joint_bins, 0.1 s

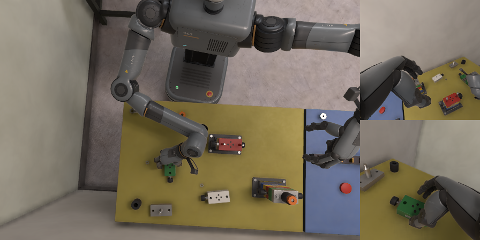R joints 67 27 -69 92 36 -114 153, 628 -45 55, 35 7 -93, 21 -98 0, 63, tips 17 7 124, 27 86 125, 6 86 125, -13 40 66. L joints 117 110 -75 90 -64 88 -151, 451 330 475, 5 -38 -93, -99 -14 0, 60, tips 17 -8 124, 27 -85 125, 6 -85 125, -13 -40 67. Torso joints 546. Base. Camera 518 -18 1126, -9 -2 -100, -20 98 0

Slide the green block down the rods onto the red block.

125 128 126 128 125 130 130 126 129 135 128 128 125 128 128 124 128 128 128 126 128 128 128 128 128 128 128 160 128 128 128 128 128 128 128 128 128 128 128 128 128 128 128 128
